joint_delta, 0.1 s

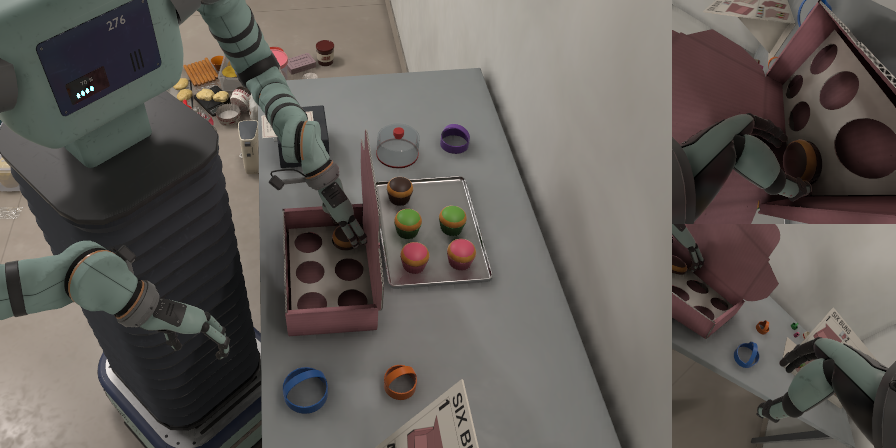R joints 53 64 -68 119 59 -53 56, 436 -149 1011, 6 5 -100, 80 60 7, 55, tips 13 5 105, 18 73 106, 3 73 106. L joints -9 23 -20 120 21 -81 35, 352 246 873, 5 24 -97, -98 20 0, 60, tips 12 -3 105, 18 -75 105, 3 -76 105. Torso joints 377. Base. Camera 969 -377 1880, -48 46 -75, 71 71 -2

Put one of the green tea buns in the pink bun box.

R501501500502501499501501t500500500i500500500m500500500 L496513523581566415501499t500500500i500500501m500501500 B500500500
